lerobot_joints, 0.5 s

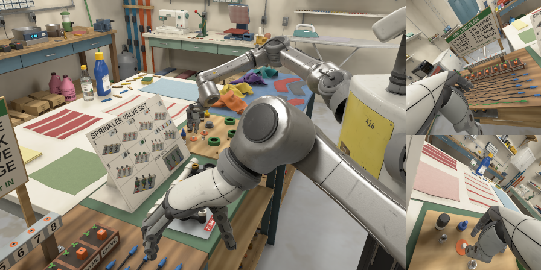R joints 53 93 -73 90 -122 59 -92, 551 -632 907, 0 0 -100, 49 -87 0, 12, tips 15 30 134, 16 71 135, 6 47 80, -11 44 71. L joints 56 87 -32 133 76 -84 61, 560 333 1179, 0 0 -100, -100 0 0, 104, tips 9 10 133, 25 -112 135, 7 -113 135, -11 -113 131. Torso joints 732. Base. Camera 560 716 1567, -4 -89 -46, -100 4 1
{"right_j1.pos": 53.5, "right_j2.pos": 92.7, "right_j3.pos": -73.4, "right_j4.pos": 89.7, "right_j5.pos": -121.8, "right_j6.pos": 59.5, "right_j7.pos": -92.3, "right_grip.pos": 12, "right_thumb_x.pos": 15.2, "right_thumb_y.pos": 30.3, "right_thumb_z.pos": 134.4, "right_index_x.pos": 16.3, "right_index_y.pos": 70.5, "right_index_z.pos": 135.2, "right_middle_x.pos": 6.5, "right_middle_y.pos": 46.9, "right_middle_z.pos": 80.4, "right_ring_x.pos": -10.9, "right_ring_y.pos": 43.6, "right_ring_z.pos": 71.2, "left_j1.pos": 56.4, "left_j2.pos": 86.5, "left_j3.pos": -32.3, "left_j4.pos": 132.9, "left_j5.pos": 75.5, "left_j6.pos": -83.6, "left_j7.pos": 61.3, "left_grip.pos": 100, "left_thumb_x.pos": 8.8, "left_thumb_y.pos": 9.9, "left_thumb_z.pos": 133.1, "left_index_x.pos": 24.9, "left_index_y.pos": -112.5, "left_index_z.pos": 134.8, "left_middle_x.pos": 6.5, "left_middle_y.pos": -112.6, "left_middle_z.pos": 135.3, "left_ring_x.pos": -11.3, "left_ring_y.pos": -113.2, "left_ring_z.pos": 131.3, "t1.pos": 732.4, "forward.pos": 0.0, "left.pos": 0.0, "turn_left.pos": 0.0}

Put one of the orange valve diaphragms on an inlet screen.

{"right_j1.pos": 54.5, "right_j2.pos": 90.3, "right_j3.pos": -78.1, "right_j4.pos": 88.2, "right_j5.pos": -123.8, "right_j6.pos": 56.8, "right_j7.pos": -88.9, "right_grip.pos": 11, "right_thumb_x.pos": 15.4, "right_thumb_y.pos": 30.5, "right_thumb_z.pos": 133.7, "right_index_x.pos": 16.0, "right_index_y.pos": 70.6, "right_index_z.pos": 135.2, "right_middle_x.pos": 6.3, "right_middle_y.pos": 46.9, "right_middle_z.pos": 80.6, "right_ring_x.pos": -10.9, "right_ring_y.pos": 43.7, "right_ring_z.pos": 71.3, "left_j1.pos": 56.7, "left_j2.pos": 86.6, "left_j3.pos": -32.2, "left_j4.pos": 132.8, "left_j5.pos": 75.8, "left_j6.pos": -83.7, "left_j7.pos": 61.2, "left_grip.pos": 100, "left_thumb_x.pos": 8.8, "left_thumb_y.pos": 9.9, "left_thumb_z.pos": 133.1, "left_index_x.pos": 24.9, "left_index_y.pos": -112.5, "left_index_z.pos": 134.8, "left_middle_x.pos": 6.5, "left_middle_y.pos": -112.5, "left_middle_z.pos": 135.3, "left_ring_x.pos": -11.3, "left_ring_y.pos": -113.2, "left_ring_z.pos": 131.3, "t1.pos": 730.4, "forward.pos": 0.0, "left.pos": 0.0, "turn_left.pos": 0.0}
